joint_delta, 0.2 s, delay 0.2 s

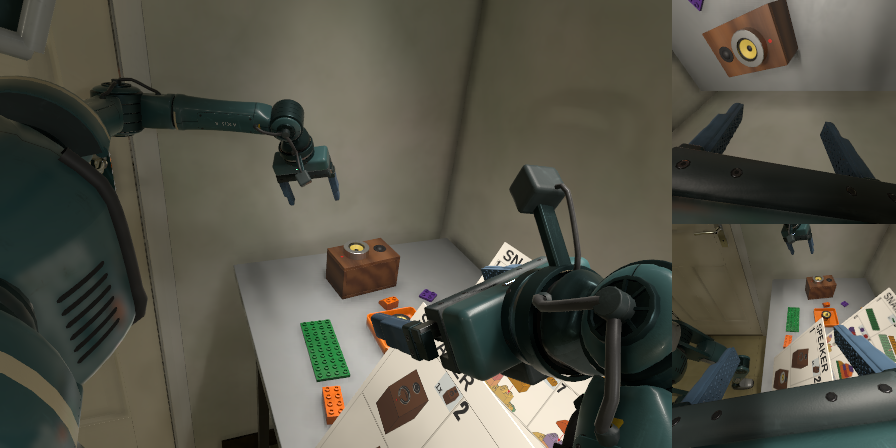R joints 53 45 -25 110 -67 84 -45, 418 -121 411, -1 85 -52, 98 12 17, 110. L joints 63 77 -66 95 -117 73 -92, 498 507 217, 36 25 -90, -87 43 -23, 90. Torso joints 435. Base. Camera 198 -415 672, 32 82 -47, 94 -33 6

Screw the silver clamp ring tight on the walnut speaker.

R500500500500499500500500 L472581499590461447597500
